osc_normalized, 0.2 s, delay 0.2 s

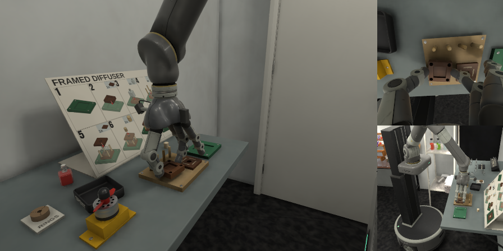R 551 -68 46, 0 -1 -100, 11 -99 1, 50, tips 0 -38 176, 30 107 171, 0 35 178, -30 107 171. Camera 179 242 306, 66 -68 -31, -73 -69 -2

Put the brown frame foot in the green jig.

[0.064, -0.279, 0.039, 0.015, 0.002, 0.035, 0.54, 0.000, 0.000, 0.000, 0.000, 0.000, 0.000, 0.000, 0.000, 0.000, 0.000, 0.000, 0.000]
